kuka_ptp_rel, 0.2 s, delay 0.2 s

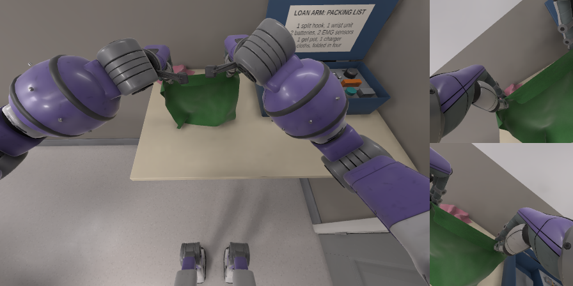R joints 69 21 -44 119 8 -90 45, 561 -43 990, 34 4 -94, 93 10 34, 0, tips 18 41 125, 22 55 127, 4 48 125, -13 47 122. L joints 80 44 -60 122 16 -83 67, 562 133 969, 34 2 -94, -94 -5 -34, 0, tips 17 -39 125, 21 -54 127, 4 -52 126, -12 -47 122. Torso joints 422. Base. Head 0 60. Camera 156 0 1286, 50 0 -87, 0 -100 0

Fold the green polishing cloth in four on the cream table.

R: PTP_REL {A1 0.32, A2 -0.12, A3 0.31, A4 2.53, A5 0.15, A6 -2.65, A7 0.13}
L: PTP_REL {A1 0.19, A2 0.52, A3 0.64, A4 2.69, A5 0.49, A6 -2.19, A7 0.29}
